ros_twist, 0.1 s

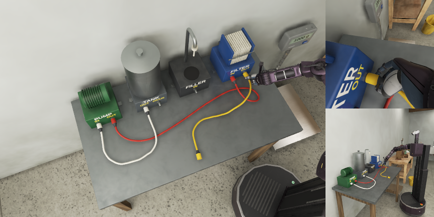R 559 -400 50, 79 3 -62, -48 -60 -64, 13, tips 7 28 102, 21 57 105, -1 51 105, -8 36 46, -18 35 43. Base. Camera 516 558 1488, 24 -33 -91, -85 -52 -3

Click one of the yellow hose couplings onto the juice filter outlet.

twist: {linear: {x: 0.004, y: -0.002, z: -0.003}, angular: {x: 0.00, y: 0.00, z: 0.00}}
gripper: {position: 0.000}
thumb: {thumb_x: -0.002, thumb_y: -0.001, thumb_z: 0.012}
index: {index_x: 0.000, index_y: 0.000, index_z: 0.000}
middle: {middle_x: 0.002, middle_y: -0.010, middle_z: -0.007}
ring: {ring_x: 0.000, ring_y: 0.000, ring_z: 0.000}
little: {little_x: 0.000, little_y: 0.000, little_z: 0.000}
cmd_vel: {linear: {x: 0.000, y: 0.000}, angular: {z: 0.00}}
